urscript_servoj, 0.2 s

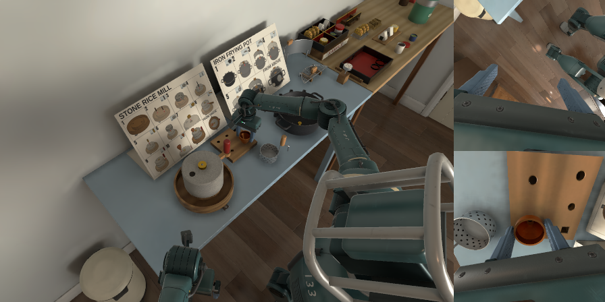R joints 81 65 -92 68 -89 79 97, 490 -505 56, -1 0 -100, 100 -8 -1, 53. L joints 125 42 -111 121 -66 81 0, 360 146 233, 0 1 -100, -95 -30 0, 110. Torso joints 426. Base. Camera 214 267 1032, 25 -55 -80, -90 -44 1
servoj([1.4051, 1.1323, -1.6130, 1.1835, -1.5580, 1.3746, 1.7007]) # right
rq_move(132) # right
servoj([2.1833, 0.7319, -1.9436, 2.1196, -1.1596, 1.4066, 0.0055]) # left
rq_move(0) # left
set_torso([0.426])
set_base([0.000, 0.000, 0.0000])

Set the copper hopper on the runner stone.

servoj([1.4045, 1.1323, -1.6134, 1.1839, -1.5589, 1.3743, 1.7011]) # right
rq_move(149) # right
set_base([0.000, 0.000, 0.0001])
